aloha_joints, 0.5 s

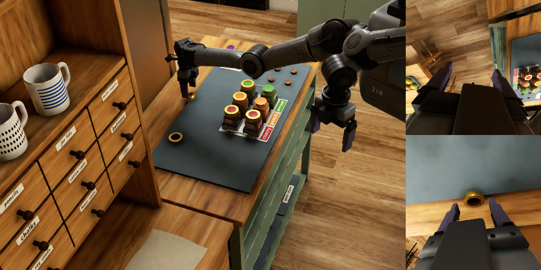R joints 22 50 67 31 26 -82 140, 182 -874 55, 1 -2 -100, 88 47 0, 70. L joints 152 1 -115 115 -38 45 -147, 316 -54 404, 0 0 -100, 0 -100 0, 94. Torso joints 516. Base. Camera 1156 522 1333, -44 -60 -67, -76 65 -8
[2.650, 0.009, -2.008, 2.015, -0.663, 0.794, -2.566, 1.00, 0.379, 0.878, 1.172, 0.536, 0.461, -1.436, 2.445, 0.74, 0.516, 0.000, 0.000, 0.000]

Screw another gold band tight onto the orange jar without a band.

[2.649, 0.009, -2.008, 2.016, -0.662, 0.793, -2.566, 1.00, 0.411, 0.934, 1.183, 0.364, 0.358, -1.322, 2.487, 0.74, 0.516, 0.000, 0.000, 0.000]
